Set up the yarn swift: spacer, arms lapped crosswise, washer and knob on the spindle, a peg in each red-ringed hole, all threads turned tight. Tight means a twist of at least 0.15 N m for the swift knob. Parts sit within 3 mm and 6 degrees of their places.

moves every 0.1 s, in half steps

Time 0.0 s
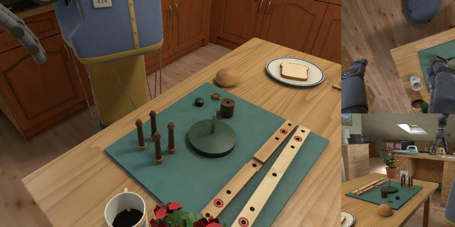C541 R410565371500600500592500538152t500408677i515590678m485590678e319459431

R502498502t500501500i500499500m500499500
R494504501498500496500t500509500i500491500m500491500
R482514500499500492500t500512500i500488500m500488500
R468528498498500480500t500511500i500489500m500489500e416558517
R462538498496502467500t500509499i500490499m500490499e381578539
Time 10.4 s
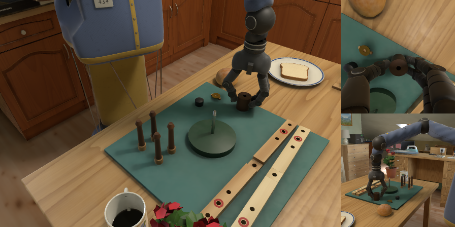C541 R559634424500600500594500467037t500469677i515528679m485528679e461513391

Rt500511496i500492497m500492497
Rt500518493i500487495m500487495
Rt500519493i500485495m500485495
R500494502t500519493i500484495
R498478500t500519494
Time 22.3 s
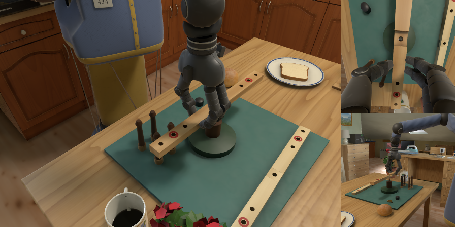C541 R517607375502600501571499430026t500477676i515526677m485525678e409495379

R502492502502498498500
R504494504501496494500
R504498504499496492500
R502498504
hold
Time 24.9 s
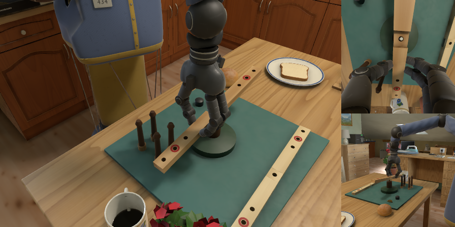C541 R517614375496600492573497431026t500477676i515526676m485526678e418497379

R509492511482500520500e580466539
R502512504e538484520
R502520504e521494510
R502520504e517494510
R503514506e517490512
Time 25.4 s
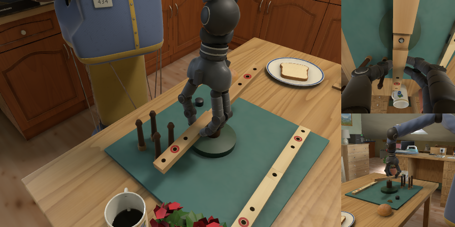C541 R517616376487598484573498431026t500477676i515526676m485526678e428490386

R503508506e515492510
hold
hold
R503496506496500502500
R505492507491500505500i500481494m500478492
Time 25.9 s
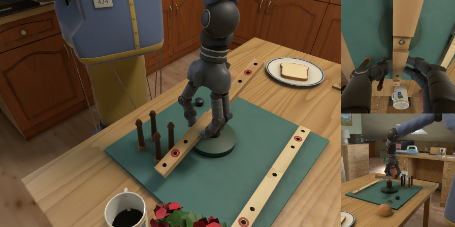C541 R517617376487598483573498431026t500477676i515526676m485525678e430488387

R505488507489498509500e541480529
R505484507489498511500e550470540
R505482507487500511500e549466544
R504484504487500509500e550470542
R502486504489498509500
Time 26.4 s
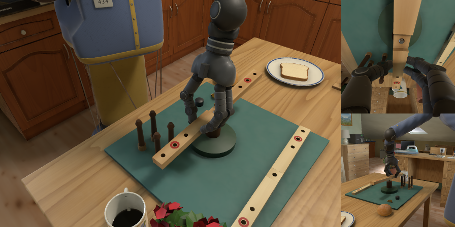C541 R518614376479594473573497432026t500477676i515526677m485525678e441480397

R502488504491498507500
R502492502
hold
hold
hold
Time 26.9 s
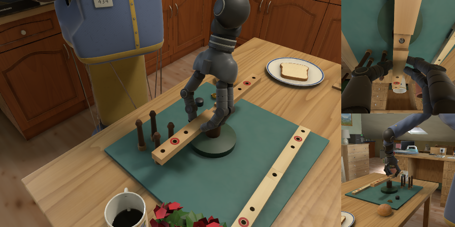C541 R518612376476592469574497433026t500477676i515526677m485525678e444478400

R500498502
R500500502
R500504502
R502504502
R502504502
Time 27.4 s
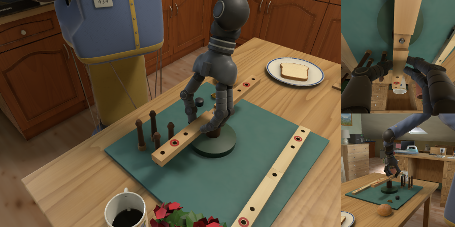C541 R517614376476592469574497433026t500477676i515526677m485525678e444479400

R502504502
R500504502
R500504502
hold
hold
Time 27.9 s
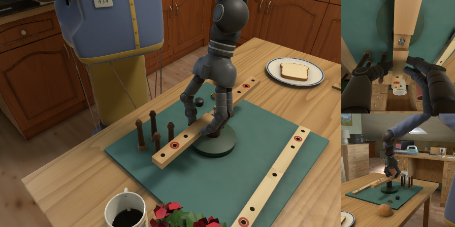C541 R517615376476592469574497433026t500477676i515526677m485525678e445480399

hold
R500500502
R500504502
R502508502
R502508502
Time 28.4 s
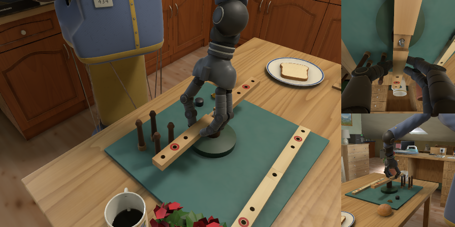C541 R517617376476592469574497433026t500477676i515526677m485525678e445481399

R500506502
R500502504
R500500504
hold
R502498502
hold
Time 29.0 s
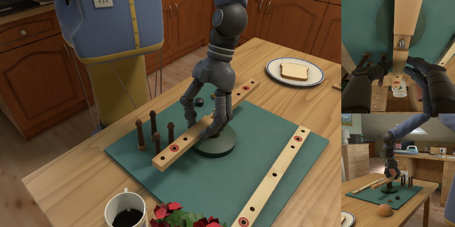C541 R517618376476592469574497433026t500477676i515526677m485525678e445482398

R502498502498500502500t500518493i500485496m500483495
Rt500506498i500495499m500494499
R500498502500500500500t500499500i500501500m500501500
Rt500498500i500502500m500502500
R500500502t500497500i500503500m500503500
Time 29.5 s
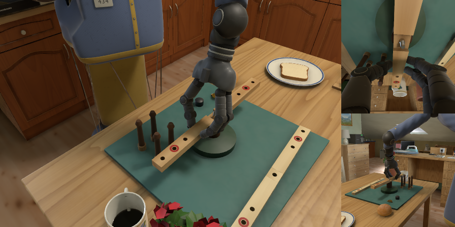C541 R517618376476592469574496433030t500475676i515528677m485527678e445482398

Rt500496500i500504500m500504500
R502498502t500491500i500507501m500505500
Rt500493500i500505501
Ri500501500
Ri500499500
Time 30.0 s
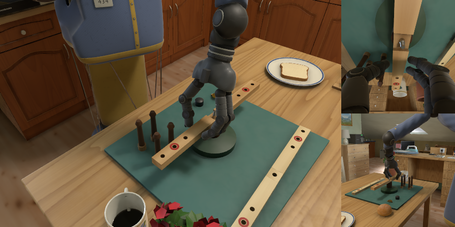C541 R517618376476592469574497433044t500467676i515534678m485532679e446482398

hold
hold
hold
hold
R502478502e499490508
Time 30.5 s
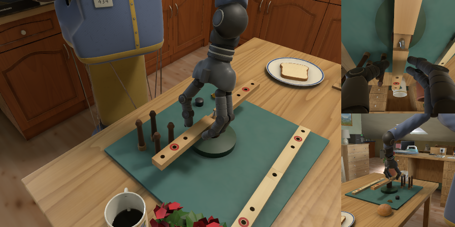C541 R517618376476592469574497433044t500466676i515533678m485533679e446482398

R502458502e494478513
R506448499e494476515
R513450491
R531468471507500495500
R552486449513500489500
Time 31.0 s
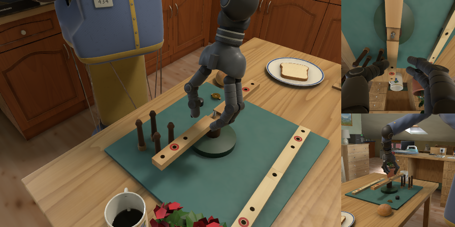C541 R523607371479594472574497433044t500466676i515532678m485533679e444477401

R564506435518498486500e505542470
R568520433522496484500e508554467
R570526433522496482500e508566461
R568534433520498480500e514574461
R566542435520498482500e528578469
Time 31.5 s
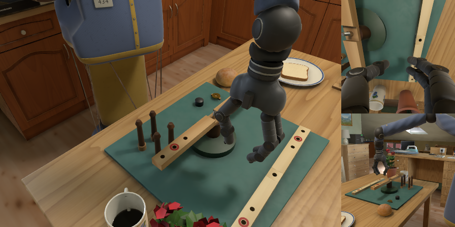C541 R542614352493599492575500434044t500466676i515533678m485533679e447492393

R565550439518496484500
R558556448511498489500
R547556459505500492500
R531546475
R513534489
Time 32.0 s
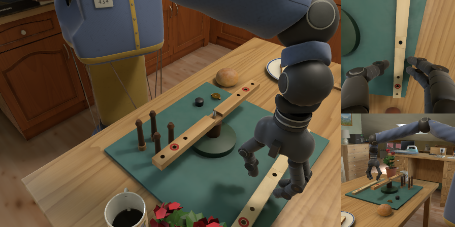C541 R554628341500600501576501435044t500466676i515533678m485533679e458511390

R504518498
hold
hold
hold
R504516504
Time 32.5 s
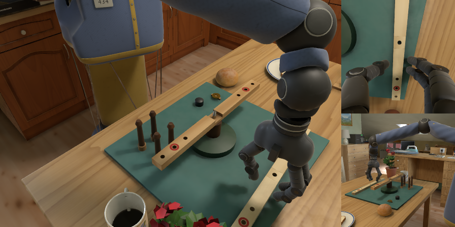C541 R555630340500600500576500435044t500466676i515533678m485533679e458512389

R504534504e514526500
R504534504
R502522504
R500510504
hold
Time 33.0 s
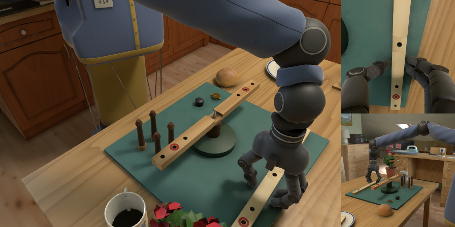C541 R555637341500600500576500435044t500466676i515533678m485533679e459516388

hold
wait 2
Rt500504500i500496500m500494499
hold
Rt500504500i500496500
Rt500504500i500496500m500495500
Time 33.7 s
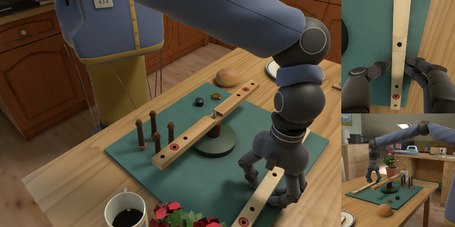C541 R555637341500600500576500435035t500470676i515529678m485527678e459516388

Rt500504500i500496500m500496500
Rt500504500i500496500m500496500
Rt500504500i500496500m500501500
R500498502t500499500i500496500m500501500
Rt500505498i500497499m500496499
Rt500515494i500490496m500487496
Rt500525490i500482493m500480493
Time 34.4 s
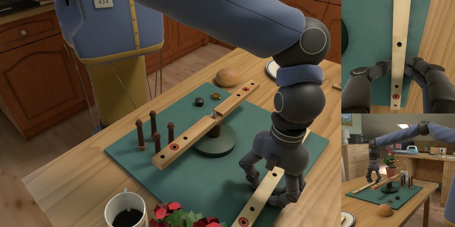C541 R555637341500600500576500435028t500474676i515524678m485525678e459516388

Rt500526489i500481493m500480493
R500486502
R500466502m500480493
R497440510i500481493
R493414523
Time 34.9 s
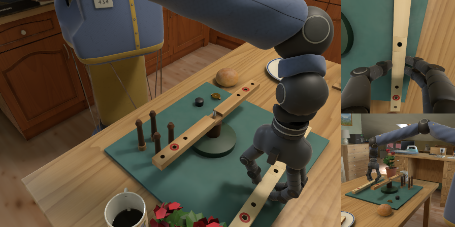C541 R555631341500600500576500435026t500476675i515524677m485524677e458512389

R486402539500498500500e476436513
R476408556500494500500e466428512
R473424561502480500500
R476444556502462500500
R481462548502448500500
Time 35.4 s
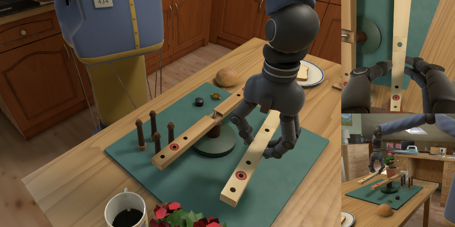C541 R549609354501600499585499447026t500476675i515524677m485524677e447493392

R483470542502440500500e482460514
R484476538502438498500e484460516
R486480537502438498500e488464517
R486482535502438500500e492470517
R486484535502436500500e494472517
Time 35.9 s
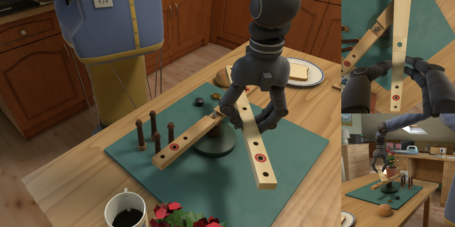C541 R544604365501600500600499503026t500476675i515524677m485524677e441481397

R486490535504436500500e496474518
R488490533504436500500e500474520
R488494533502438500500e502476520
R486498531502440500500e502478520
R488506531502452500500e505486513
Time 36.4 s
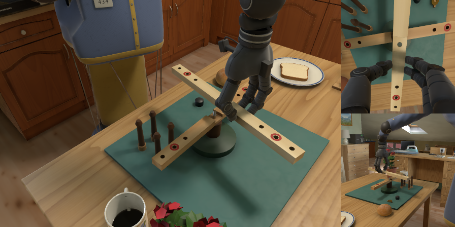C541 R540603373500600503580498560026t500476675i515524677m485524677e439472403

R489516527502468500500e500502498
R492524519502482500500e496526477
R497530510e499538470
R500524504e506528479
R502508504e507514491
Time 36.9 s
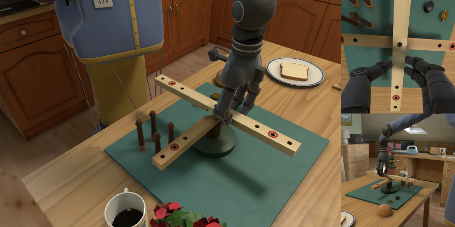C541 R538610377500600504570497572026t500476675i515524677m485524677e438476399

hold
hold
hold
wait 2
R500498502
hold
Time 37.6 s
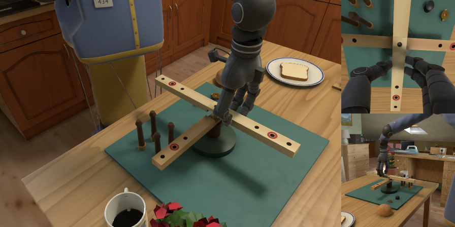C541 R538610377500600504570497572026t500476675i515524677m485524677e438476399

hold
hold
R500498502498500504500
R500500504
R504502504500498502500
R502504504500498502500
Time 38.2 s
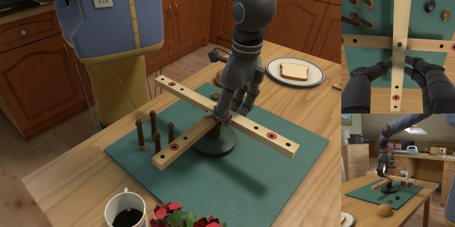C541 R538611377498600503569499572026t500476675i515524677m485524677e440476400

R500506502
R502504502
R502504502
R502504504
hold
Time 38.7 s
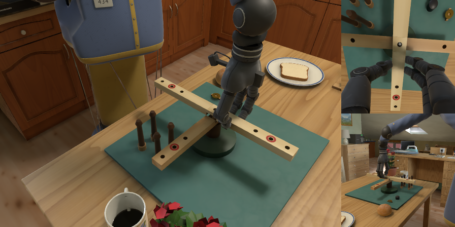C541 R538613377498600503569500572026t500476675i515524677m485524677e441477400

hold
R500496502
hold
hold
R502502502
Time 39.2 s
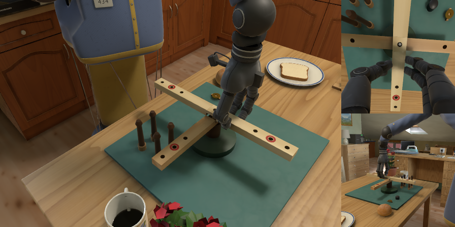C541 R538613377498600503569500572026t500476675i515524677m485524677e441477399

R502508504t500524491i500480493
R500510504
R500506502
R500504502
R502504502
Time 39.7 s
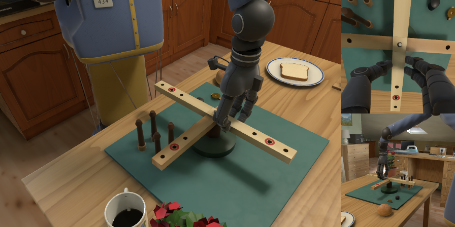C541 R538616377498600503569500572026t500476676i515524677m485524677e441479398

R502502502
hold
hold
R500500502
R500502502
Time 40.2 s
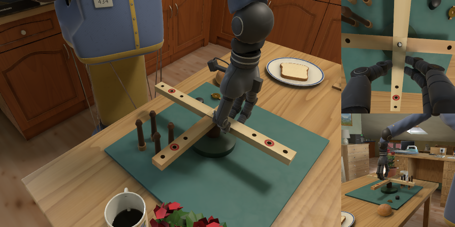C541 R538617377498600503569500572026t500476676i515524677m485524677e441479398

R502502502
R502502502
hold
hold
Rt500518493i500485495m500485495
Rt500506498i500495499m500495499
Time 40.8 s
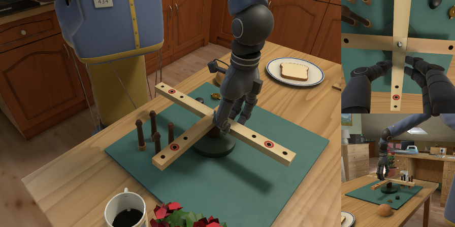C541 R538617377498600503569500572027t500475676i515524678m485524678e442480398

Rt500499500i500501500m500501500
Rt500498500i500502500m500502500
Rt500497500i500503500m500503500
Rt500496500i500504500m500504500
Rt500494500i500505500m500505500
hold
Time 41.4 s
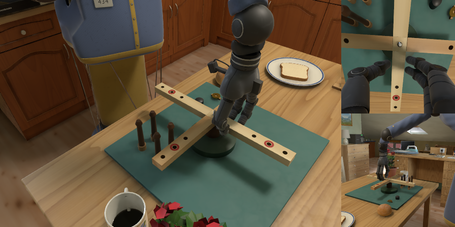C541 R538617377497600503569500572039t500469676i515530678m485530678e442480398

hold
hold
hold
R500488504
R500478504
R502464502
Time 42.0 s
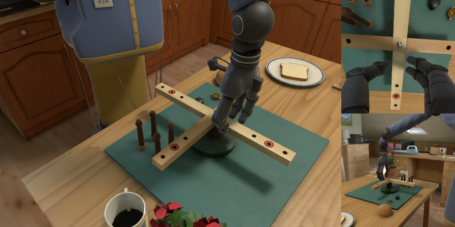C541 R538615377498600503569500572042t500467676i515531678m485531678e441479398

R502458502e496482514
R502460502e498482514
R502468502e499488508
R502484502e502496502
R500496502
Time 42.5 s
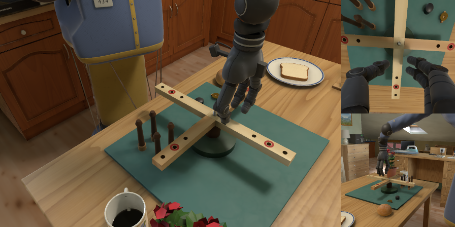C541 R538607377498600503569500572042t500467676i515531678m485531678e440474401

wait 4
R502496504
hold
hold
hold
Rt500497501i500503501m500503501
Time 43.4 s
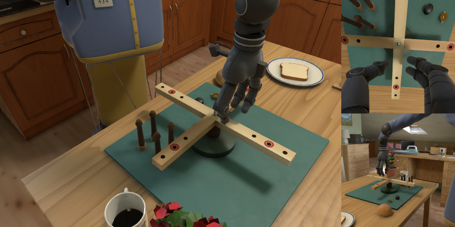C541 R538607377497600503569500572042t500467676i515532678m485531678e440474402

Rt500484505i500517504m500517504
Rt500462506i500538505m500538505
Rt500453501i500545501m500545501
Rt500457495i500542496m500542496
Rt500476495i500526495m500526495
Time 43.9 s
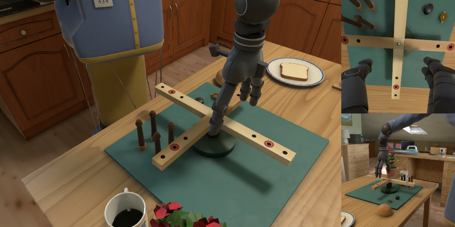C541 R538607377497600503569500572145t500415679i515582681m485582681e440474402

Rt500489497
Rt500495498
hold
R500492502t500507499i500492499m500492499
R500482504t500512500i500489500m500489500
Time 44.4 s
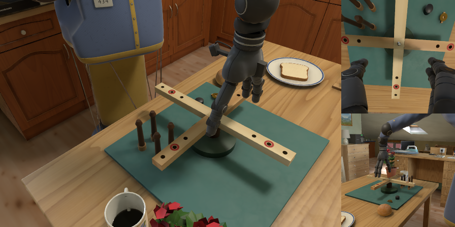C541 R538606377497600503569500572150t500412677i515585679m485585679e440474402

R502470504t500512500i500490499m500489499
R502460502t500510500i500490500m500489500
R501456508t500507500i500489500m500489500
R500462518t500506500i500489500m500489500
R502468532t500506500i500489500m500489500e494484513
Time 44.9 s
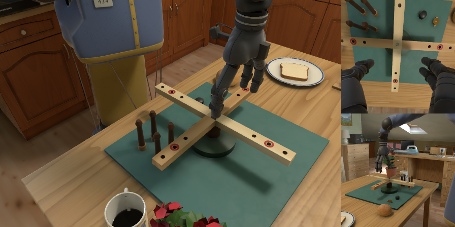C541 R538596380498600503569500572119t500427677i515568678m485568678e437469405

R502474551500498498500t500506500i500489500m500489500e494482515
R503482567t500507500i500489500m500489500
R502490575500498498500t500508500i500489500m500489500
R501498577500496498500t500509500i500489500m500489500
R501506577500494498500t500509500i500488498m500488497
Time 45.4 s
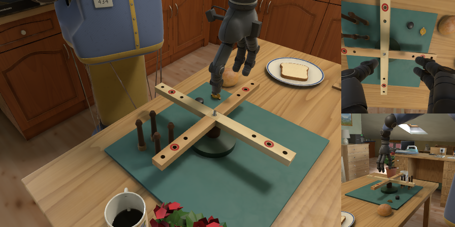C541 R538594398500600502567499574091t500438677i515552678m485551678e434464408

R503514577t500509500i500488493m500488492e506500501
R503518577502496498500t500509499i500488487m500488486e508504501
R502522575502496498500t500509500i500488484m500488485e508510497
R502528573500496498500t500511494i500489488m500489489e513514493
R502534569500496498500t500512489i500497494m500497495e519516492
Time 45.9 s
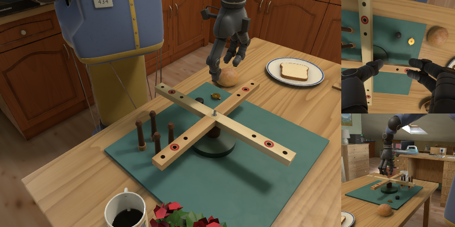C541 R538601418501600502564498577056t500453674i515532661m485532661e436465408

R503540567500496498500t500512485i500497499m500498499e521520490
R501546563t500512487i500498500m500498500e525526489
R502550557502498498500t500509494i500499500m500499500e529530489
R502556551t500502503i500496498m500495498
R501562544t500494504i500499500m500499500
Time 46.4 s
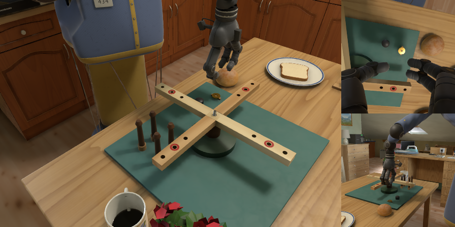C541 R539615433502600503563497578040t500466662i515530660m485529659e444471406

R502566536t500499498
R501564526t500502495e535538490
R500558518t500505496
R501548512
R501536506t500502500
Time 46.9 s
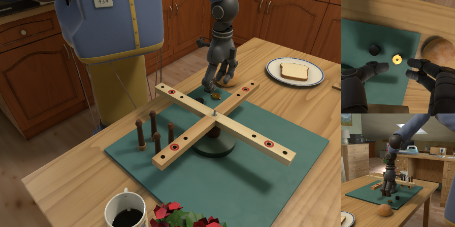C541 R539631438502600503563496578039t500468659i515530660m485529660e452481403

R500524502
R500514502
hold
hold
hold
R500518502
